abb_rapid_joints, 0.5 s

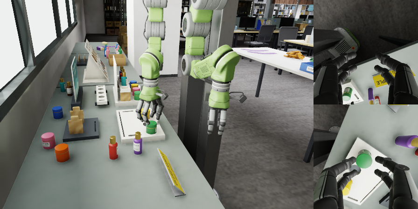R joints -58 -2 22 90 55 -141 95, 283 131 90, 0 0 -100, 95 32 0, 44, tips 19 -30 146, 18 30 146, -18 30 146, -18 -30 146. L joints 70 -45 37 121 61 -149 -139, 144 376 130, 0 0 -100, 65 76 0, 45, tips 18 31 146, 18 -30 146, -18 -30 147, -18 31 146. Torso joints 799. Base. Camera 708 912 536, -46 -79 -39, -87 49 3
T_ROB_R: MoveAbsJ [-58.3,-2.2,22.3,89.9,55.0,-141.4,94.9], vmax, fine, tool0;
T_ROB_R: g_MoveTo 44.2;
T_ROB_R: Set_thumb [18.5,-29.8,146.1];
T_ROB_R: Set_index [18.4,30.4,146.3];
T_ROB_R: Set_middle [-18.4,29.7,146.4];
T_ROB_R: Set_ring [-18.4,-29.8,146.4];
T_ROB_L: MoveAbsJ [70.4,-44.6,36.6,121.4,61.4,-149.4,-139.5], vmax, fine, tool0;
T_ROB_L: g_MoveTo 45.2;
T_ROB_L: Set_thumb [18.3,30.8,146.4];
T_ROB_L: Set_index [18.4,-30.4,146.0];
T_ROB_L: Set_middle [-18.4,-30.2,146.6];
T_ROB_L: Set_ring [-18.4,30.5,146.5];
Set_torso [798.7];
Set_base [0.0,0.0,0.0];

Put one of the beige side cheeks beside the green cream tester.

T_ROB_R: MoveAbsJ [-42.9,2.6,24.7,87.0,63.6,-151.9,71.4], vmax, fine, tool0;
T_ROB_R: g_MoveTo 29.9;
T_ROB_R: Set_thumb [18.5,-22.5,146.1];
T_ROB_R: Set_index [18.4,22.4,146.3];
T_ROB_R: Set_middle [-18.4,22.3,146.4];
T_ROB_R: Set_ring [-18.4,-22.4,146.4];
T_ROB_L: g_MoveTo 45.3;
T_ROB_L: Set_thumb [18.4,30.9,146.3];
T_ROB_L: Set_index [18.4,-30.6,146.0];
T_ROB_L: Set_middle [-18.4,-30.0,146.5];
T_ROB_L: Set_ring [-18.4,30.7,146.5];
Set_base [0.1,0.0,0.0];
